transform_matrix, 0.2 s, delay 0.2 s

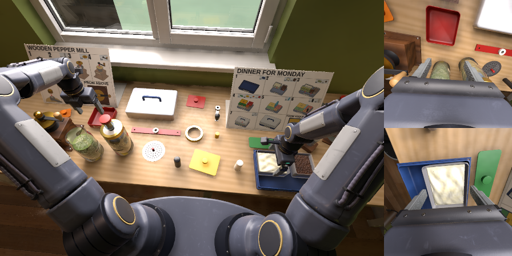R 383 -314 65, 0 0 -100, 100 1 0, 109. L 497 483 169, -1 -1 -100, 7 -100 1, 82. Base. Head 5 57. Camera 44 7 798, 54 5 -84, 9 -100 0
right matrix: -0.010 1.000 -0.001 0.383 1.000 0.010 -0.002 -0.314 -0.002 -0.001 -1.000 0.065; gripper: 0.109
left matrix: 0.997 0.073 -0.006 0.497 0.073 -0.997 -0.007 0.483 -0.006 0.006 -1.000 0.169; gripper: 0.082
base: 0.000 0.000 0.000
head: 0.086 0.996

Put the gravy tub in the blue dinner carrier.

right matrix: 0.155 0.988 0.000 0.413 0.988 -0.155 0.005 -0.343 0.005 -0.001 -1.000 0.124; gripper: 0.069
left matrix: 0.997 0.075 -0.004 0.462 0.075 -0.997 -0.007 0.536 -0.004 0.007 -1.000 0.234
head: 0.089 0.995
